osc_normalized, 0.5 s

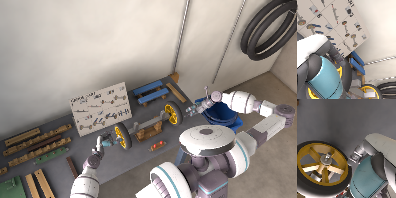R 543 -337 161, 10 98 -18, 15 -19 -97, 56, tips 21 6 153, 22 110 155, 9 54 92. L 568 229 239, 1 -100 -4, -94 -3 33, 53, tips 21 -8 153, 21 -108 155, 8 -54 93. Base. Camera -267 619 1758, 51 -37 -77, -51 -86 8

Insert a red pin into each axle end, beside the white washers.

[-0.231, 0.032, 0.178, -0.129, -0.352, 0.266, 0.53, -0.003, 0.091, 0.001, 0.000, -0.108, 0.000, 0.000, 0.000, 0.000, -0.195, -0.393, 0.179, 0.384, -0.203, -0.194, 0.58, 0.002, -0.093, 0.000, 0.008, 0.113, 0.001, 0.000, 0.000, 0.000, 0.000, 0.000, 0.000]
